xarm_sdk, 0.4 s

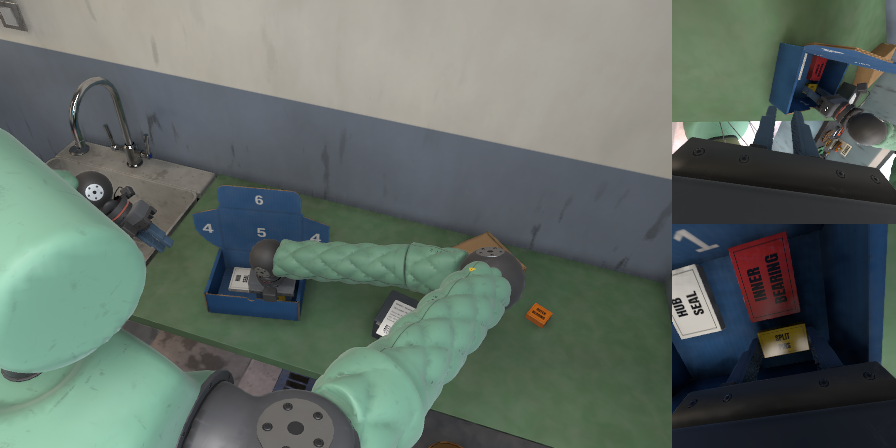R 651 11 21, 17 3 -99, 20 -98 0, 59. L 624 285 173, 12 -63 -76, 14 -75 65, 22. Base. Camera -113 -320 1111, 70 16 -70, 27 -96 4
right.set_servo_cartesian([651.3, 10.8, 20.9, 179.8, -9.7, 11.4])
right.set_gripper_position(455)
left.set_servo_cartesian([624.3, 284.9, 173.3, 139.8, 0.0, 10.8])
left.set_gripper_position(168)
base.move(0.0, 0.0, 0.0)

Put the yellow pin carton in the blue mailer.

right.set_servo_cartesian([652.1, 10.8, 19.9, 179.8, -10.1, 10.9])
right.set_gripper_position(540)
left.set_servo_cartesian([624.2, 284.8, 173.4, 139.8, 0.0, 10.8])
